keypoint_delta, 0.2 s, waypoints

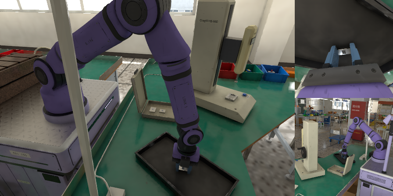R 146 592 451, -1 100 0, 97 1 -24, 34. Camera 614, 0 51 86, 100 0 0

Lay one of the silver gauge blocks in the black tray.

R499503499487500506516500498
